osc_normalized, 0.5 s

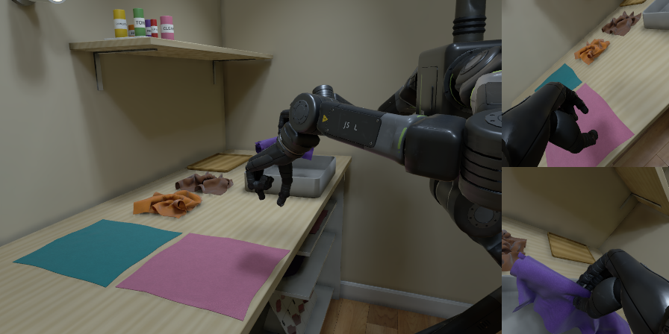R 478 -356 978, 33 -19 -92, 69 -62 37, 11, tips 15 24 125, 23 50 125, 3 50 127, -13 56 121, -28 49 109. L 425 241 943, 3 -13 -99, -90 42 -9, 19, tips 15 -23 124, 16 -70 125, 6 -43 74, -10 -40 66, -21 -39 59. Base. Camera 301 974 1191, 21 -95 -24, -98 -22 -2

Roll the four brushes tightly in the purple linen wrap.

[0.002, 0.004, 0.001, 0.000, 0.000, 0.000, 1.00, 0.000, 0.000, 0.000, 0.000, 0.000, 0.000, 0.000, 0.000, 0.000, 0.000, 0.000, 0.000, 0.000, 0.000, 0.000, 0.002, 0.004, -0.002, 0.000, 0.000, 0.000, 0.60, 0.000, 0.000, 0.000, 0.000, 0.000, 0.000, 0.000, 0.000, 0.000, 0.000, 0.000, 0.000, 0.000, 0.000, 0.000, -0.027, -0.068, 0.046]
